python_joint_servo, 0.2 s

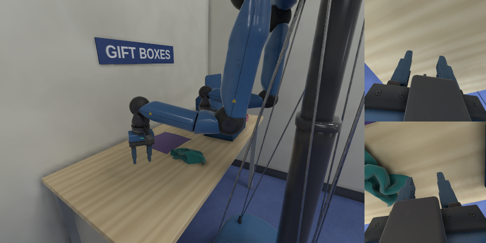R joints -23 -6 109 0 -99 31, 384 -84 107, 5 3 -100, -13 -99 -4, 44. L joints 20 0 103 1 -98 -53, 439 341 115, 10 1 -99, -55 -83 -7, 48. Torso joints 797. Base. Camera -65 743 471, 56 -77 -31, -82 -57 -4
right.servo_j([-0.406, -0.106, 1.897, 0.005, -1.729, 0.543])
right.gripper.move(0.044)
left.servo_j([0.350, 0.008, 1.800, 0.021, -1.709, -0.928])
left.gripper.move(0.048)
torso.move(0.797)
base.move(0.000, 0.000, 0.000)

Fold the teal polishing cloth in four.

right.servo_j([-0.446, -0.121, 1.904, 0.005, -1.728, 0.434])
left.servo_j([0.319, -0.036, 1.834, 0.027, -1.701, -0.992])
